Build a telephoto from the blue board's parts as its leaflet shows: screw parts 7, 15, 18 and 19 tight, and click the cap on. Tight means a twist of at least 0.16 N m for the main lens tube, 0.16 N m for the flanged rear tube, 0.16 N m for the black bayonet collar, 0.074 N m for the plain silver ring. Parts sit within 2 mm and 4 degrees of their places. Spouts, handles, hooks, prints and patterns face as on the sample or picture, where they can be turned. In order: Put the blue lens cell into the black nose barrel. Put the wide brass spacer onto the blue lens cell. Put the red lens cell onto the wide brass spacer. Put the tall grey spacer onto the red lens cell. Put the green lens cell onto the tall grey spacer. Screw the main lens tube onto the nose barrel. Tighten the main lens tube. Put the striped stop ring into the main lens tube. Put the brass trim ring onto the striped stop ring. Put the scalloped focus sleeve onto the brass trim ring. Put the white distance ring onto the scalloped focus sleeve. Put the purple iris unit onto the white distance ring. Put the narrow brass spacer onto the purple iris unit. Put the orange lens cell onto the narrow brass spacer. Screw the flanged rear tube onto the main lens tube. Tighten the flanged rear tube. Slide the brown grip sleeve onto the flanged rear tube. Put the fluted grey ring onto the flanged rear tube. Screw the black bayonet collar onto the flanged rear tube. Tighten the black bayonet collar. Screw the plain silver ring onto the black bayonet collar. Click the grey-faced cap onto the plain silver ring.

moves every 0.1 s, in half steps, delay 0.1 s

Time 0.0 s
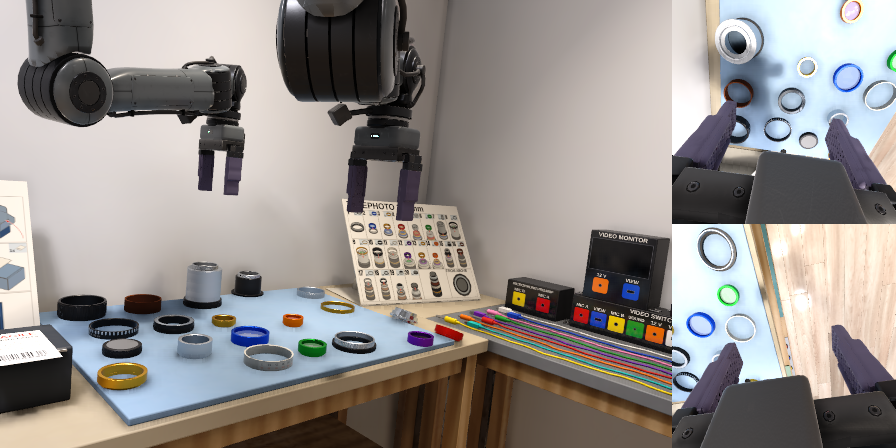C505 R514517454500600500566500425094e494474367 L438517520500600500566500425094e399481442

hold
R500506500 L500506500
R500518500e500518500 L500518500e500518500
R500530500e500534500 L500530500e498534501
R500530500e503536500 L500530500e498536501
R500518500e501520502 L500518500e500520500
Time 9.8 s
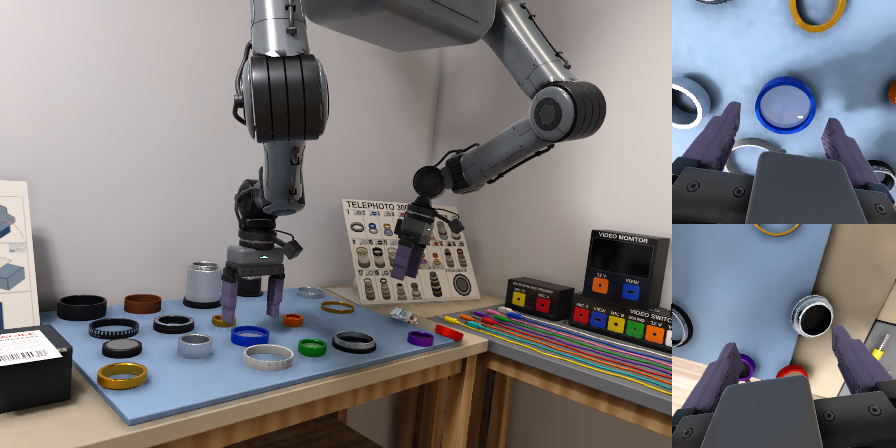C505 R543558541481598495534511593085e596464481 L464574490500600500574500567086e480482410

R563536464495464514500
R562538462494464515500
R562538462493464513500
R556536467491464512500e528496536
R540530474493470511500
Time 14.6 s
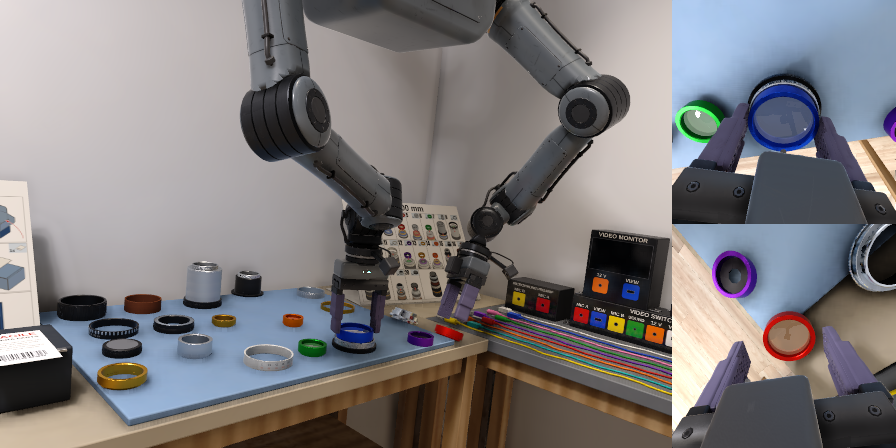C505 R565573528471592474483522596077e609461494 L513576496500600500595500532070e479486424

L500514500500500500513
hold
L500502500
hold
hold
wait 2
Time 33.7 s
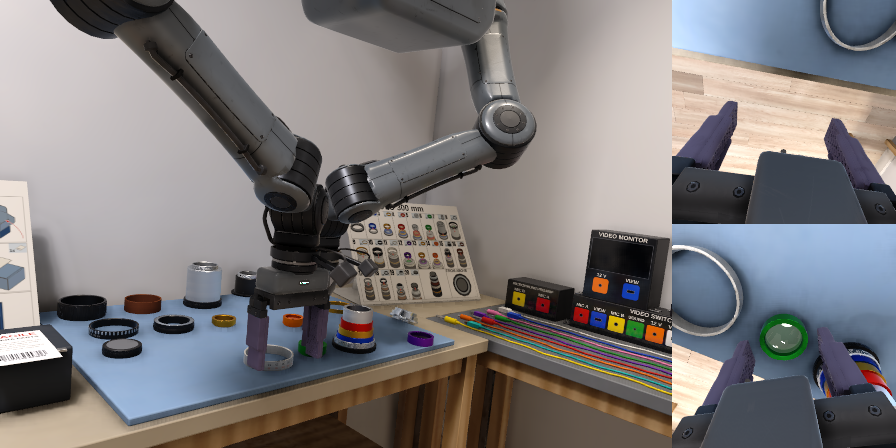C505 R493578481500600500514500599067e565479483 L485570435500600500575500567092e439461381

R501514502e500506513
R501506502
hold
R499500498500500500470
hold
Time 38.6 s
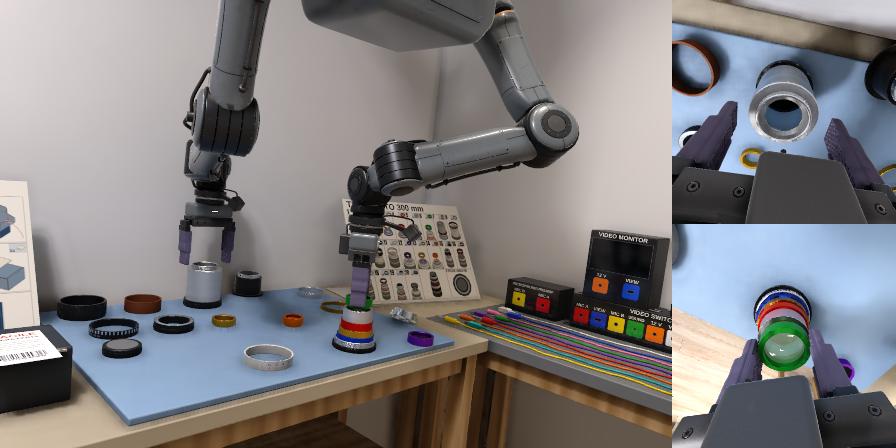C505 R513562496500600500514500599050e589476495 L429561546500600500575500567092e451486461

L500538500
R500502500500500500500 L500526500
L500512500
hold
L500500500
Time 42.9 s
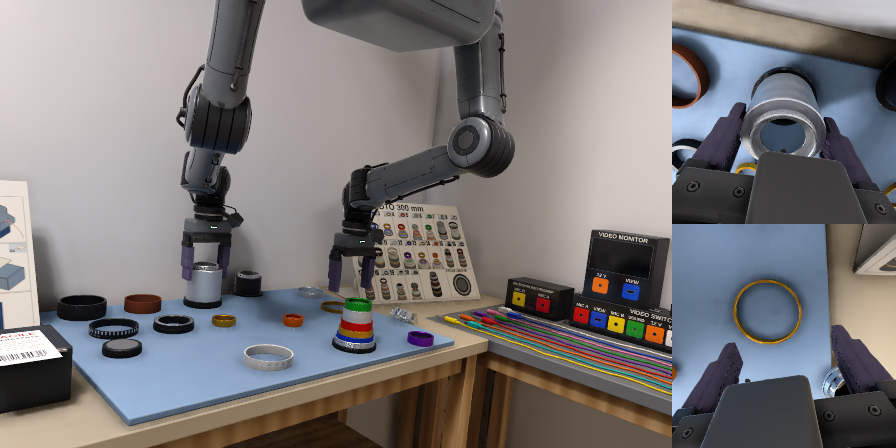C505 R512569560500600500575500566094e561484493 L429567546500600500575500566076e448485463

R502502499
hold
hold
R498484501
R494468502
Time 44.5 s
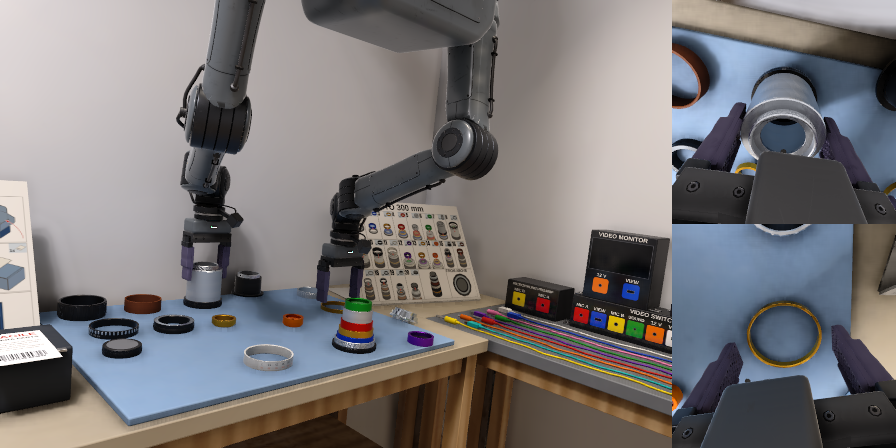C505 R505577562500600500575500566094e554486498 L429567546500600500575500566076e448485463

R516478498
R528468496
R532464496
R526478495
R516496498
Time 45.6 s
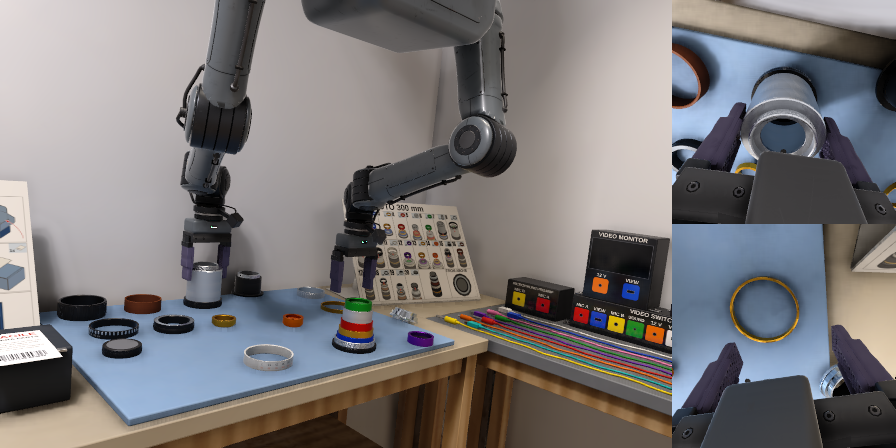C505 R513569560500600500575500566094e562484494 L429567546500600500575500566076e448485463

R484468502
R472484504
R468522507
R474558505
R482562499
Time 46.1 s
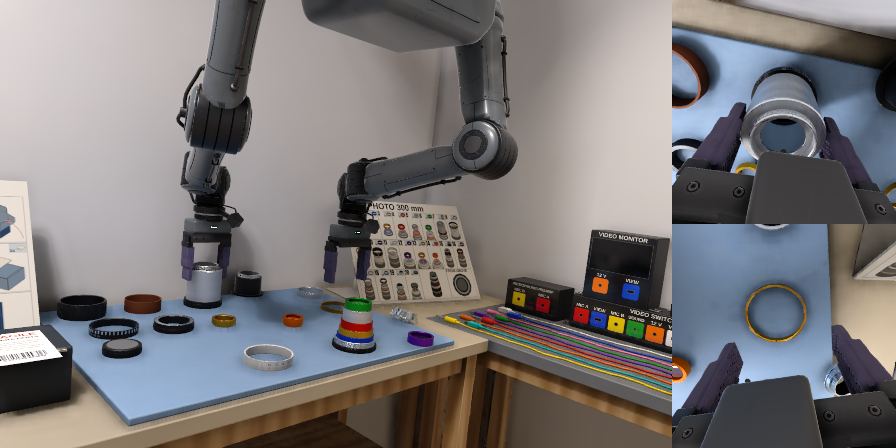C505 R507568562500600500575500566094e559486498 L429567546500600500575500566076e448485463

R493544498
R500522500
hold
R500500500
R500500500
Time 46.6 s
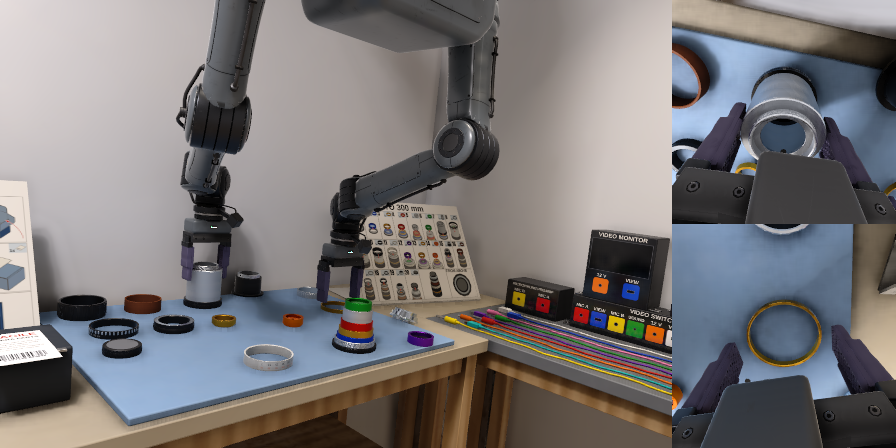C505 R505577561500600500575500566094e555486498 L429567546500600500575500566076e448485463

R500498500
R507490499
R516480498
R528470496
R532464496
R528478496
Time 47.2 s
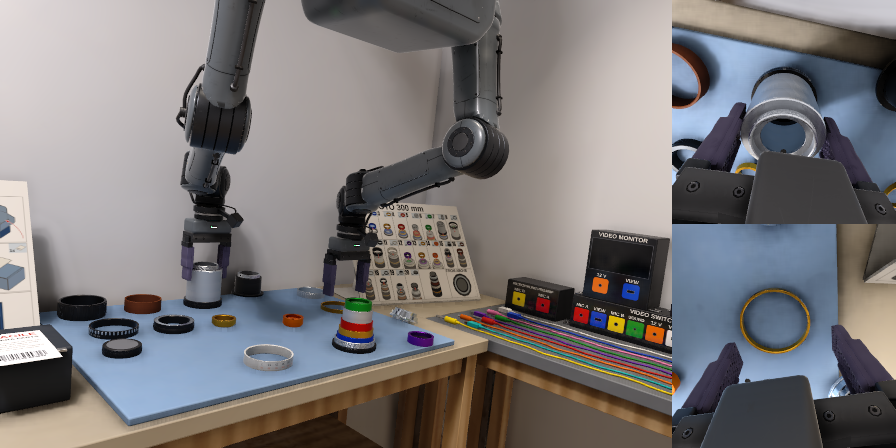C505 R511570561500600500575500566094e561484495 L429567546500600500575500567076e448485463

R516496498e503496488
Re495498494
hold
hold
hold
R500484500
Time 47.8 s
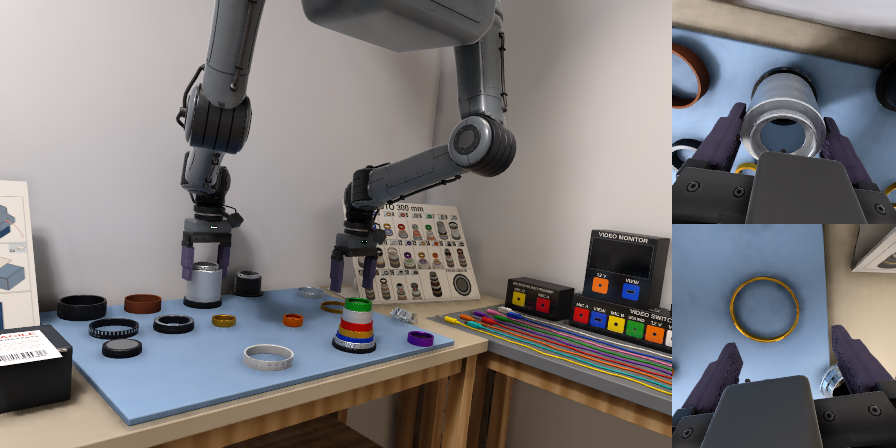C505 R513570560500600500575500566094e561484494 L429567546500600500575500566076e448485463

R496468501
R484468502
R472484504
R469524506
R472558506
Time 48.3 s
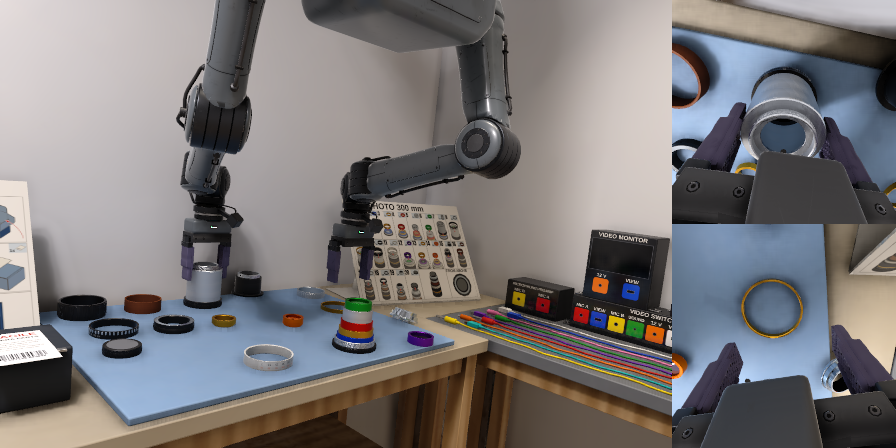C505 R509565561500600500575500566094e562485498 L429567546500600500575500567076e448485463

R482560499
R492544499
R500524500
hold
hold
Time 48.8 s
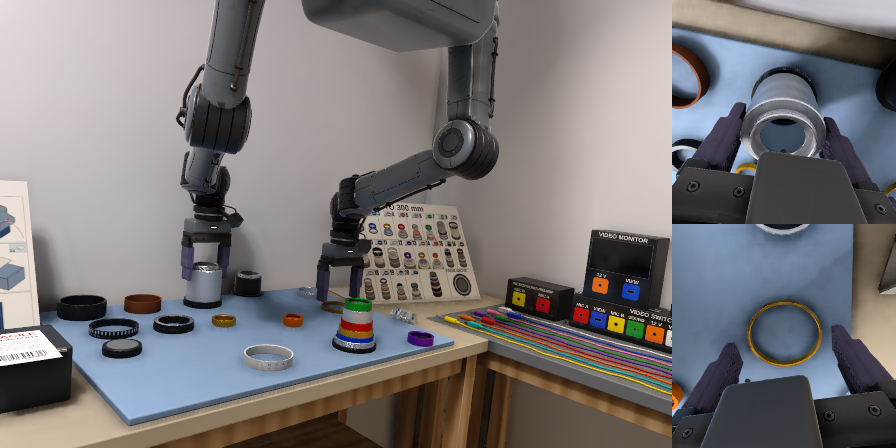C505 R505577562500600500575500566094e555486498 L429567546500600500575500567076e448485463

hold
R506490498
R516480498
R528470496
R532464496
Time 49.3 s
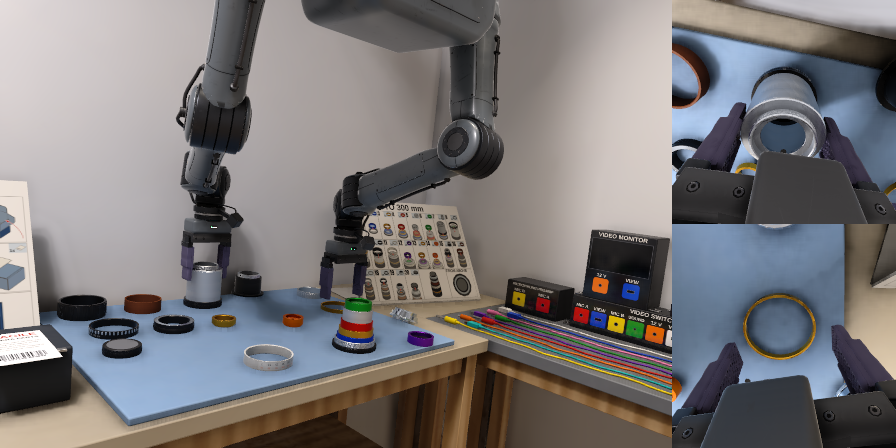C505 R509572561500600500575500566094e558485496 L429567546500600500575500566076e448485463

R528478496
R516494498
R506502498
hold
hold
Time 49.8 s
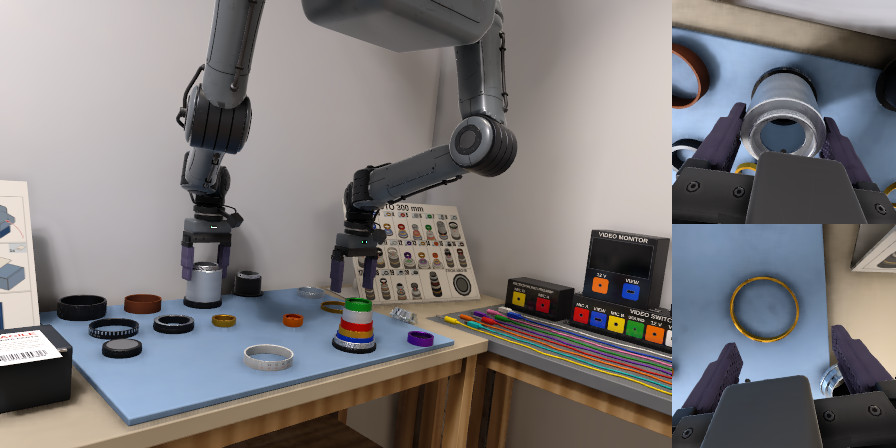C505 R513570560500600500575500566094e561484494 L429567546500600500575500566076e448485463

hold
R498482501
R494466502
R482468503
R472486504
R469524506
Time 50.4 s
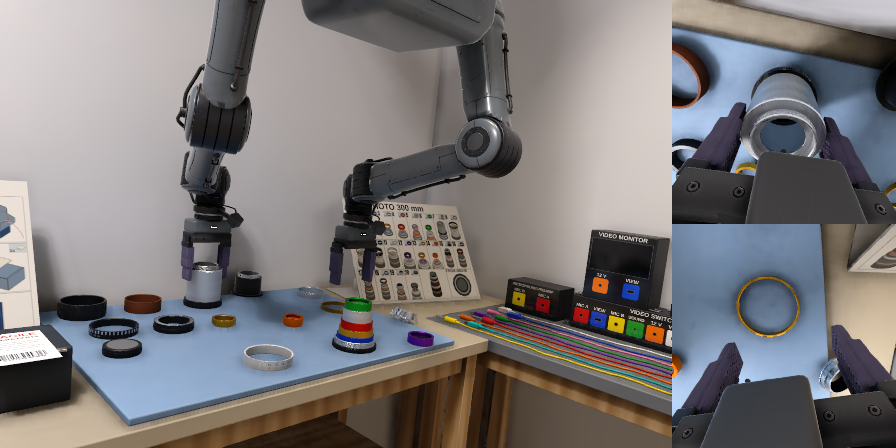C505 R510564561500600500575500566094e565485498 L429567546500600500575500567076e448485463

R474558505
R483560501e447502493
R493544501
R497522500
R500506500
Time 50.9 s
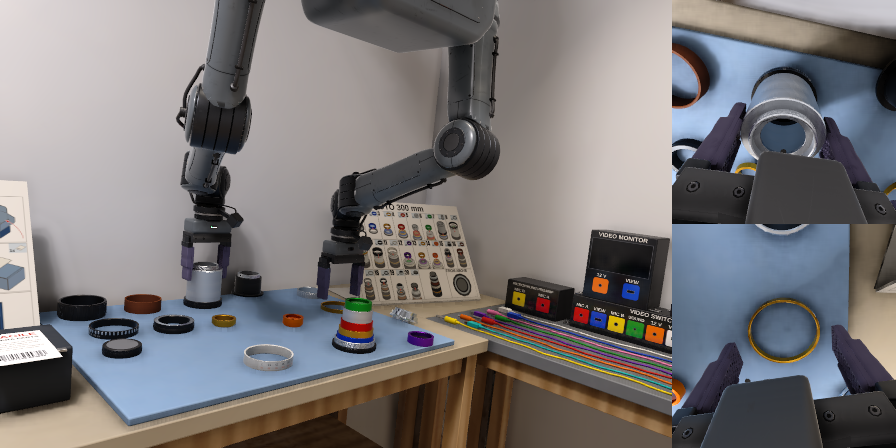C505 R505576562500600500575500566094e554486498 L429567546500600500575500566076e448485463

hold
hold
R507490499
R516480498
R528470496
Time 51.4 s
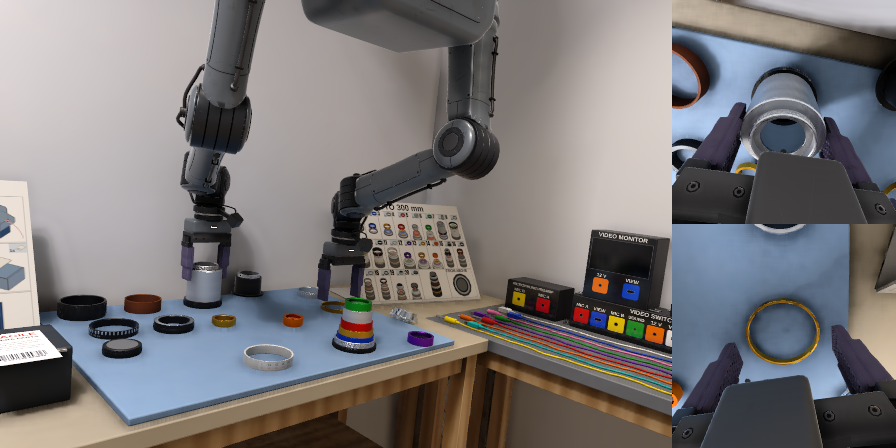C505 R507574561500600500575500566094e556485497 L429567546500600500575500566076e448485463

R534464494
R529478495
R516496498
R504502499
hold
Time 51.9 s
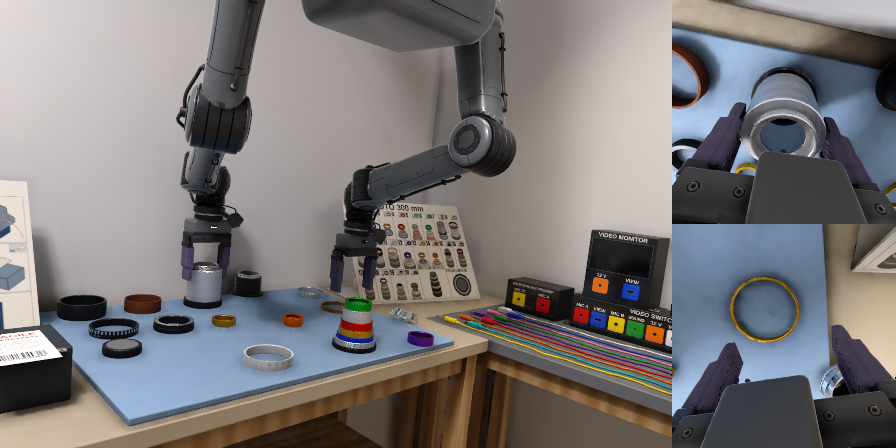C505 R513570560500600500575500566094e561484493 L429567546500600500575500566076e448485463

hold
R498482501
R494468502
R484470502
R472484504
R469522506
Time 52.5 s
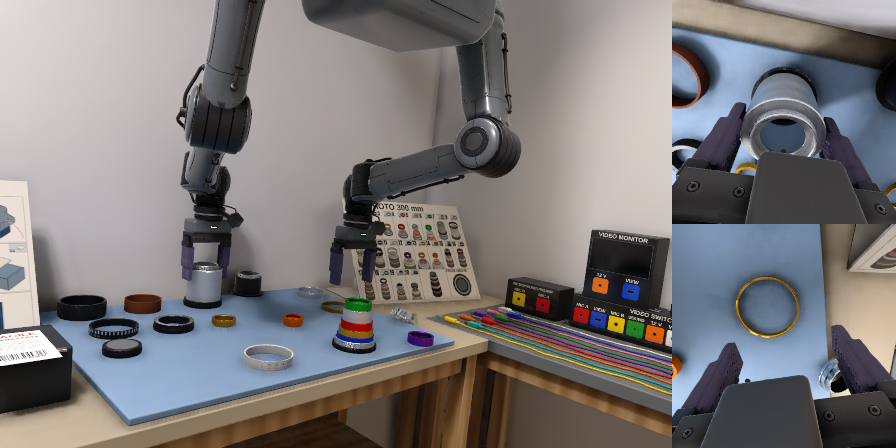C505 R510564561500600500575500566094e564485498 L429567546500600500575500567076e448485463

R474558505
R482562499
R493544501
R500522500
hold
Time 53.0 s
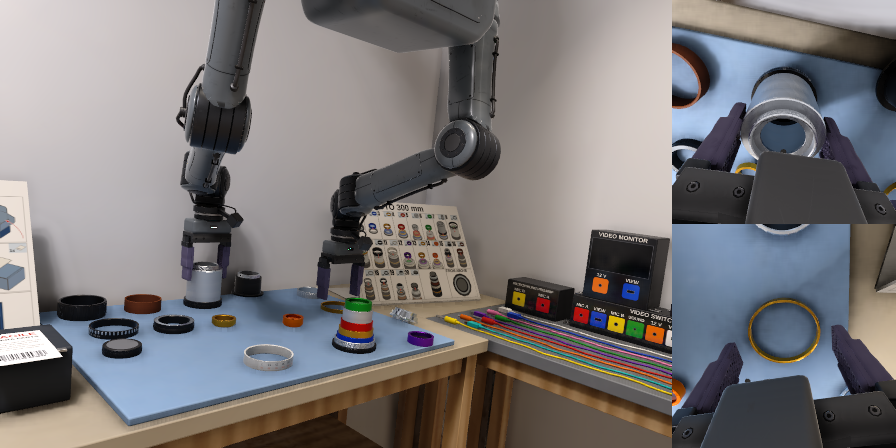C505 R505576562500600500575500566094e555486498 L429567546500600500575500566076e448485463

hold
R500500500
R500498500
R507490499
R516480498
R528470496
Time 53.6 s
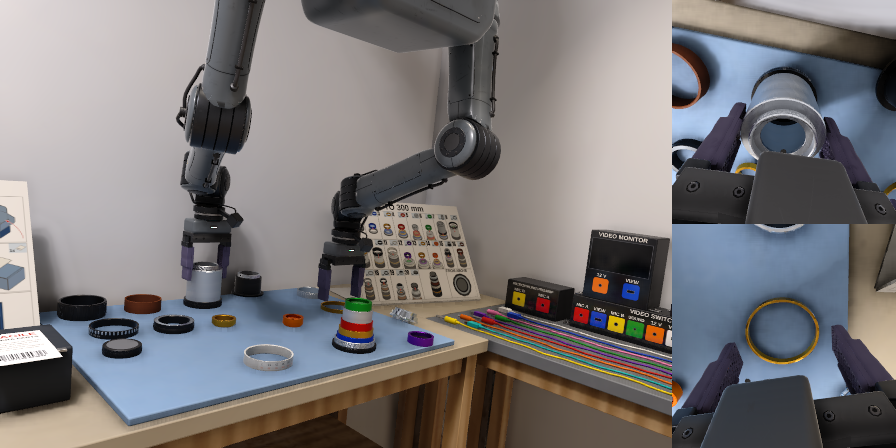C505 R507574561500600500575500566094e557485497 L429567546500600500575500566076e448485463

R532464496
R528478496
R516496498
hold
R502502499
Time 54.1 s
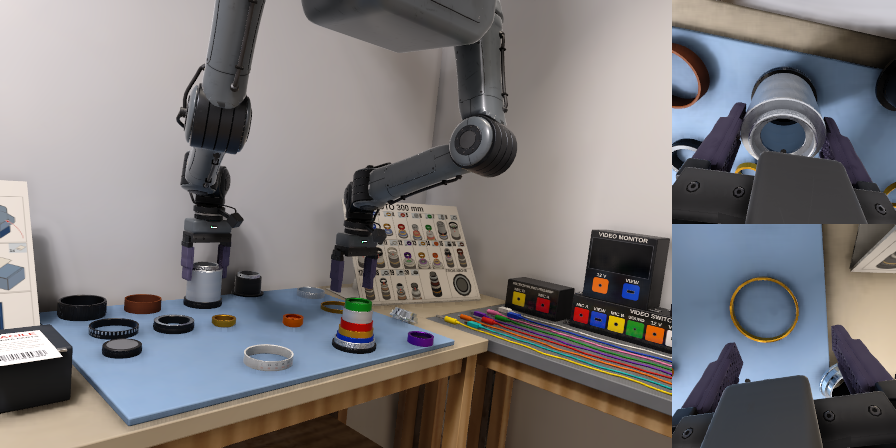C505 R513570560500600500575500566094e561484494 L429567546500600500575500566076e448485463

hold
hold
R497482500
R493468501
R484470502
R472484504
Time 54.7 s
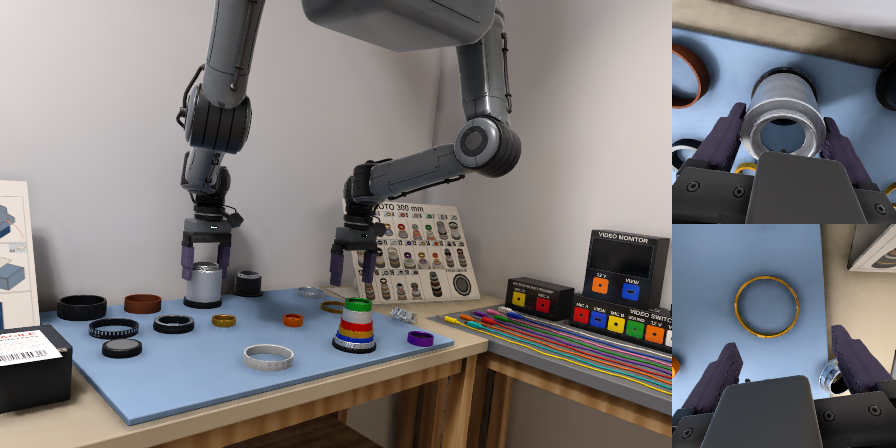C505 R511565560500600500575500566094e565484496 L429567546500600500575500567076e448485463

R468522507
R472558506
R483560501
R494544499
R500524500
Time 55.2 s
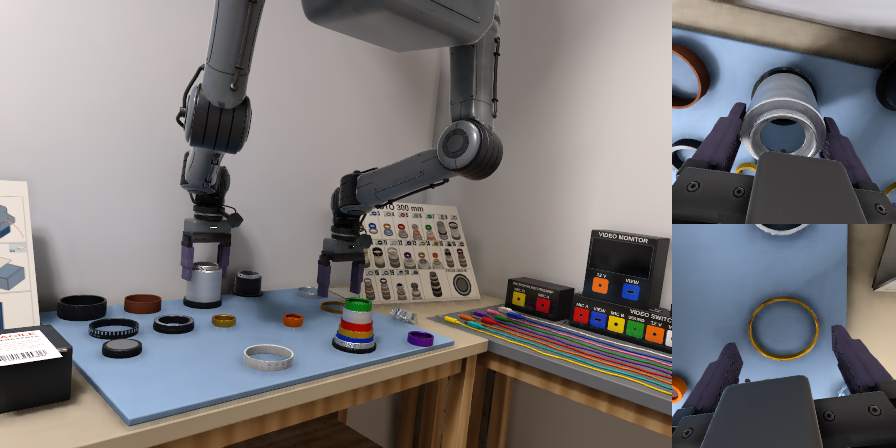C505 R505576562500600499575500566094e556486498 L429567546500600500575500567076e448485463

hold
R500500500
hold
R502498499
R507490499e504498492
R516480498e511496489
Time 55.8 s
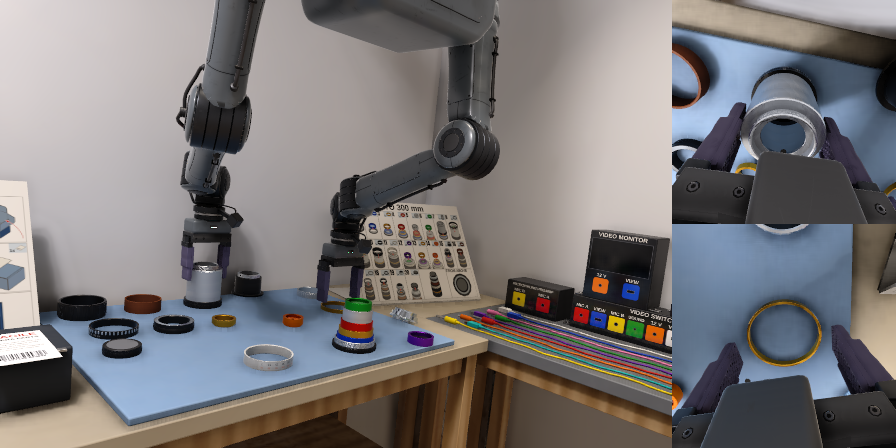C505 R506576561500600500575500566094e555485497 L429567546500600500575500567076e448485463

R526468498
R533464497
R528478496
R515496496
R506502498
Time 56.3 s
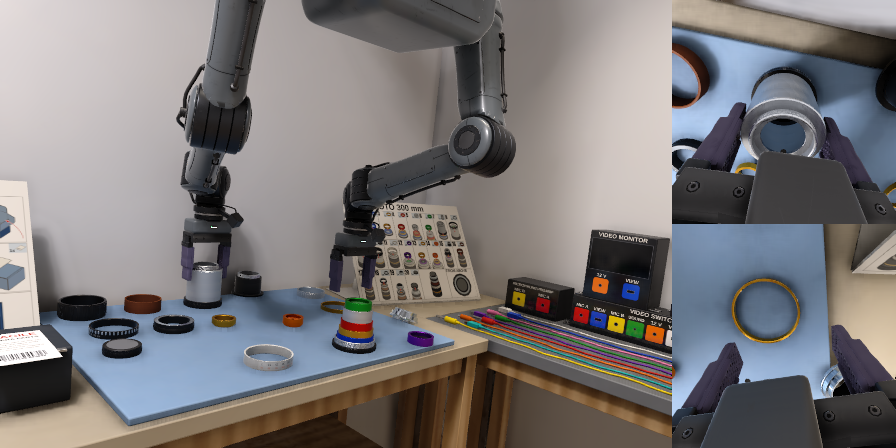C505 R512570560500600500575500566094e561484494 L429567546500600500575500566076e448485463

hold
hold
hold
R497484500
R493468501
R482468503
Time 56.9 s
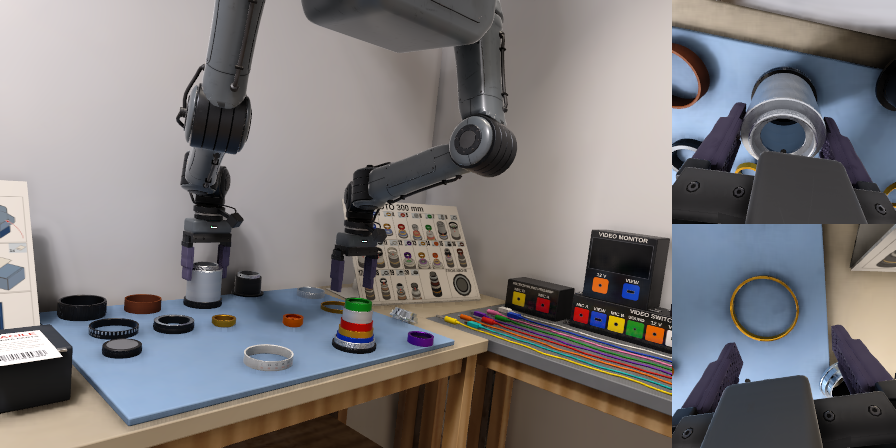C505 R512567560500600500575500566094e564484495 L429567546500600500575500566076e448485463

R474484505
R469524506
R474560505
R482560499
R493542501
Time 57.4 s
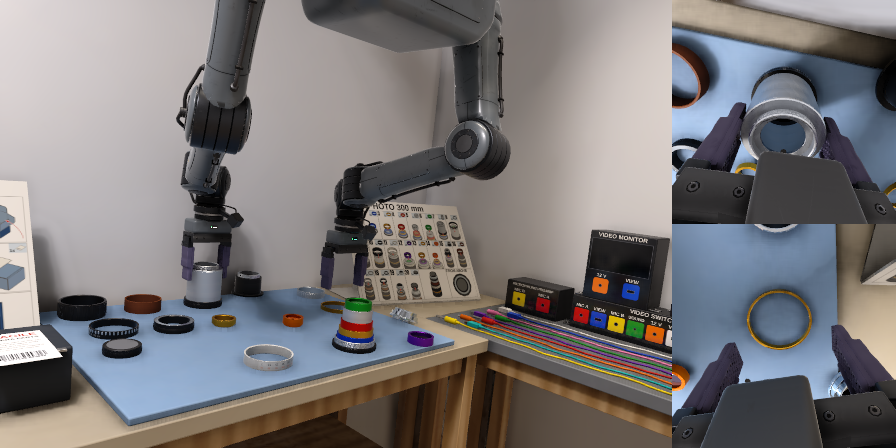C505 R506572562500600499575500566094e556486498 L429567546500600500575500566076e448485463

R498522501
R500508500
hold
hold
R507490499
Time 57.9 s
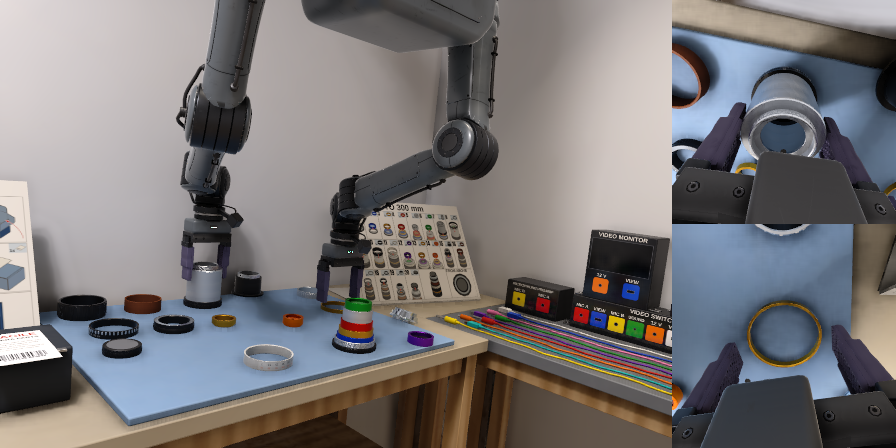C505 R505577562500600500575500566094e555486498 L429567546500600500575500567076e448485463

R516478498
R528468496
R532464496
R528478496
R516496498
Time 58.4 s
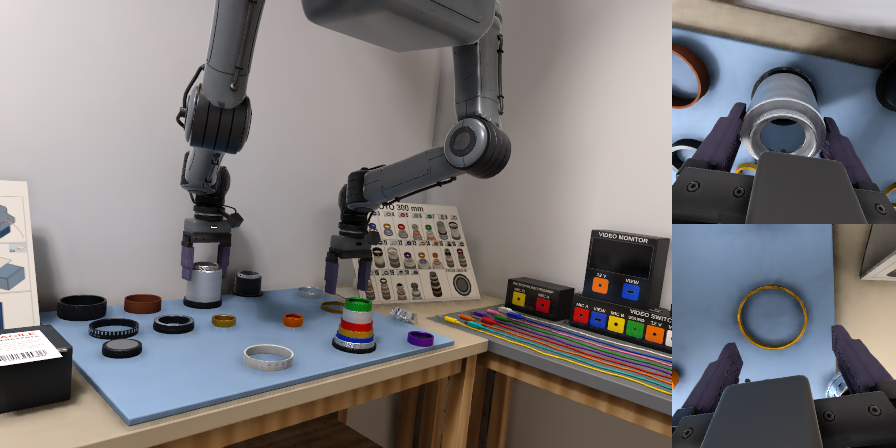C505 R511570561500600500575500566094e561484494 L429567546500600500575500567076e448485463

R506502498
hold
hold
hold
R498484501
R494468502
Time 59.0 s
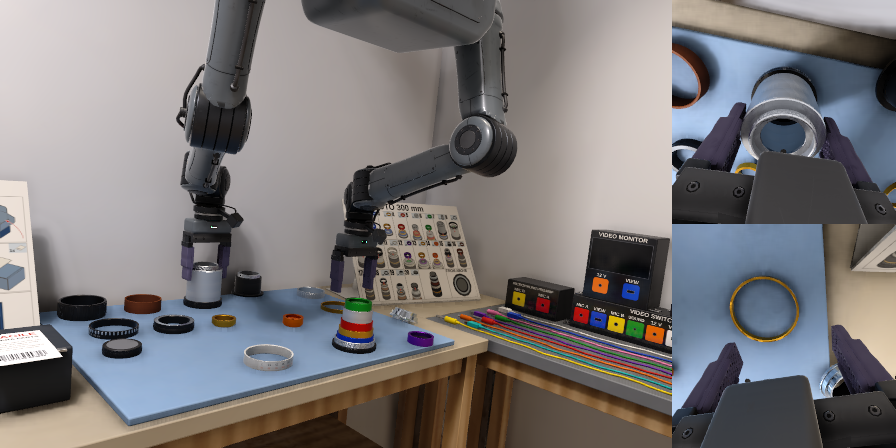C505 R513569560500600500575500566094e562484494 L429567546500600500575500566076e448485463

R484470502
R472484504
R469522506
R474558505
R483562498
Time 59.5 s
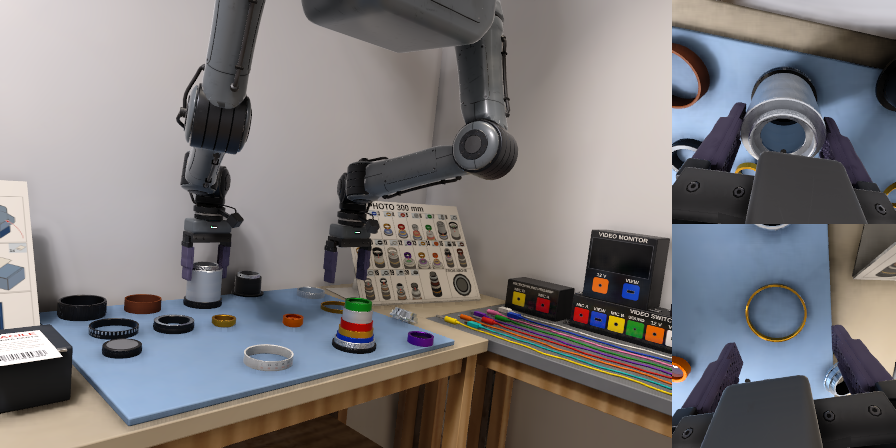C505 R507568562500600500575500566094e559486498 L429567546500600500575500566076e448485463

R493544501
R498522501
R500506500
hold
hold
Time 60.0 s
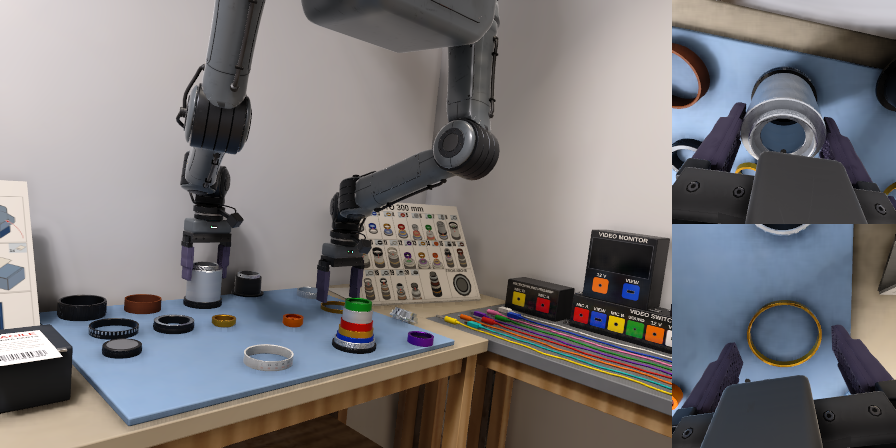C505 R505577561500600500575500566094e555486498 L429567546500600500575500566076e448485463

R507490499
R516480498
R528470496
R532464496
R528478496e519492483
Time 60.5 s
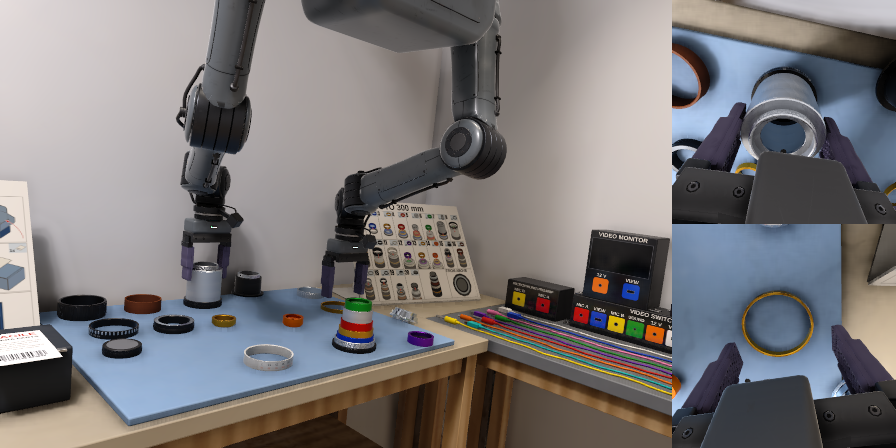C505 R510571561500600500575500566094e561484495 L429567546500600500575500567076e448485463

R516496498e503496488
R506502498e498498494
Re502500499
hold
hold
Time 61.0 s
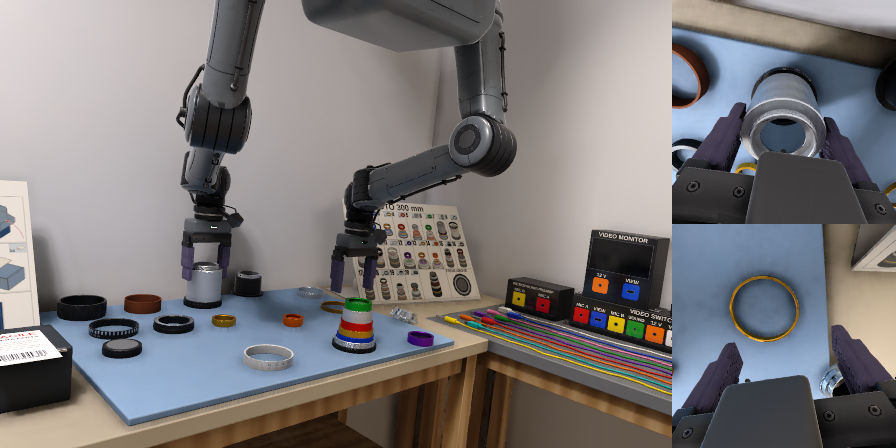C505 R513570560500600500575500566094e561484493 L429567546500600500575500566076e448486463

R497482500
R493468501
R482470503
R474484505
R469522506
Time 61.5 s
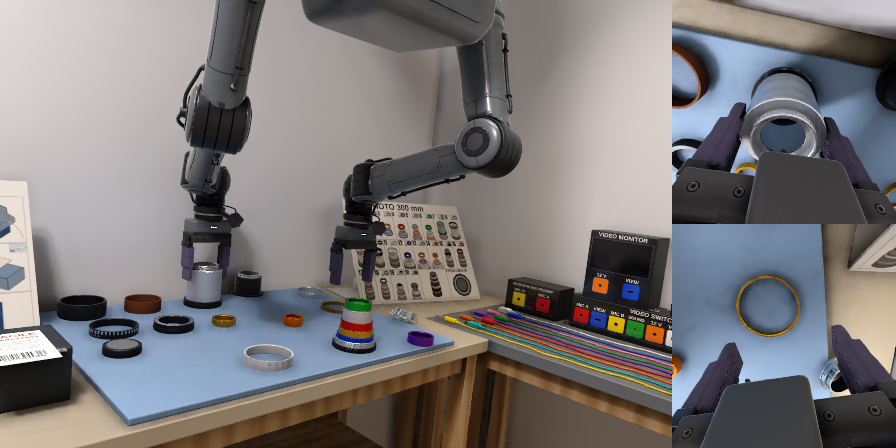C505 R510564561500600500575500566094e565485498 L429567546500600500575500566076e448486463

R472558506
R480562500
R493544501
R500522500
hold
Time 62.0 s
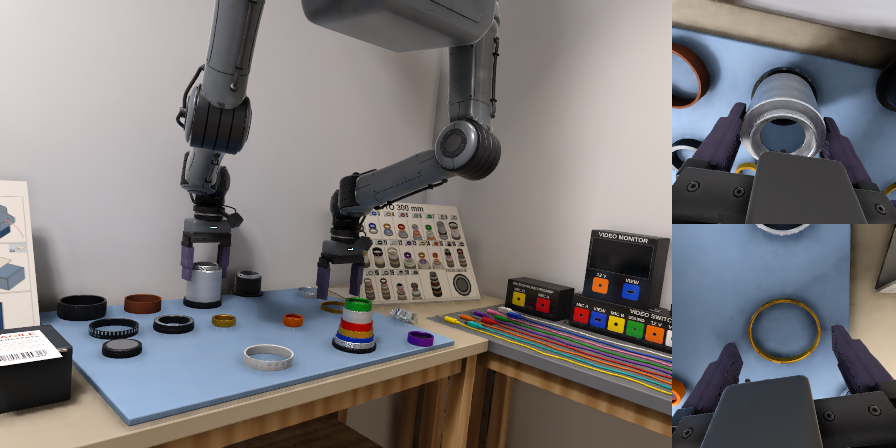C505 R505576562500600500575500566094e555486498 L429567546500600500575500567076e448486463

R502500499
hold
hold
hold
R507490499
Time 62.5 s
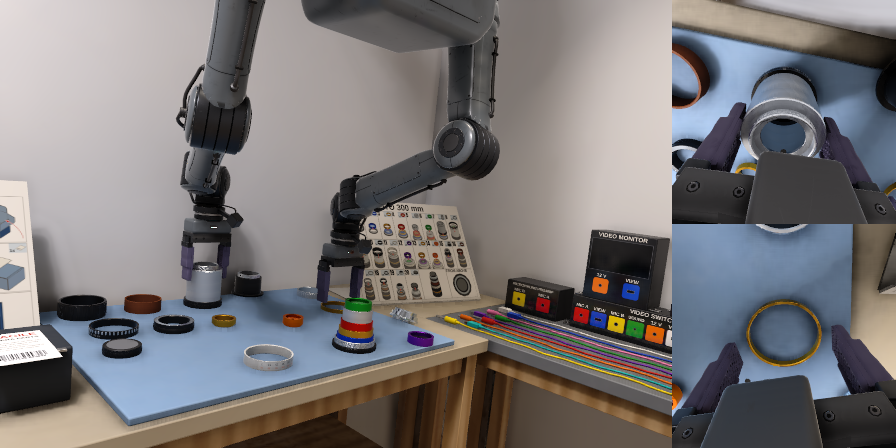C505 R505577561500600500575500566094e555486498 L429567546500600500575500567076e448486463

R516480498
R528468496
R532464496
R528478496
R516496498
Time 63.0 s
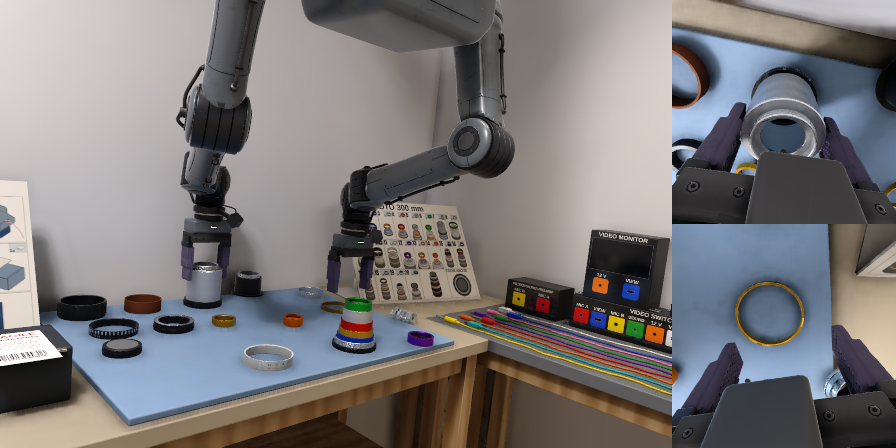C505 R512570560500600500575500566094e562484494 L429567546500600500575500567076e448486463

hold
R502502499
hold
hold
R497484500
R493468501
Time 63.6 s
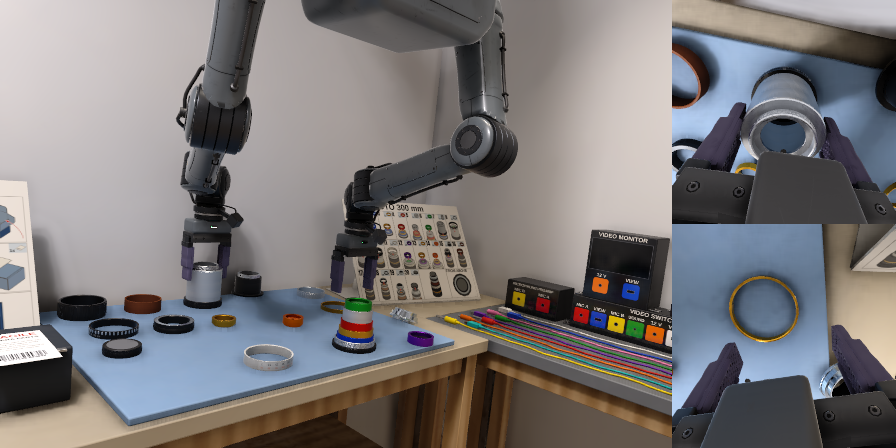C505 R513568560500600500575500566094e563484494 L429567546500600500575500566076e448486463

R482468503
R474484505
R469522506e467508513
R472558506
R480562500
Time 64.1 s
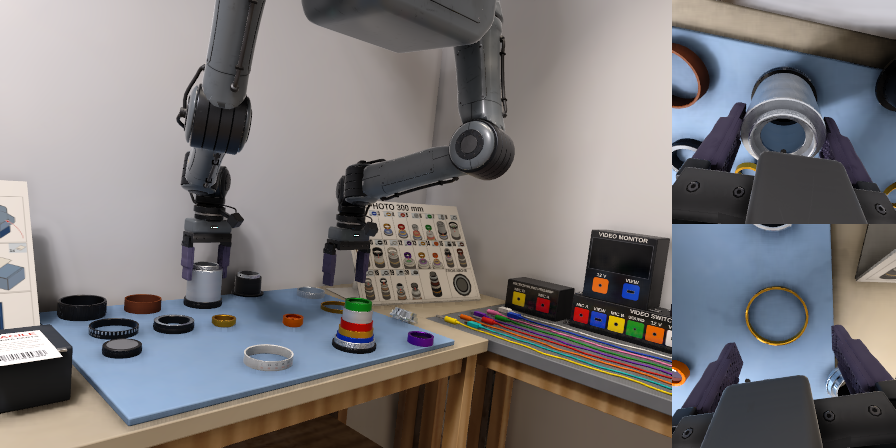C505 R506570562500600500575500566094e558486498 L429567546500600500575500566076e448486463

R493544501
R500522500
hold
hold
hold
R507490499
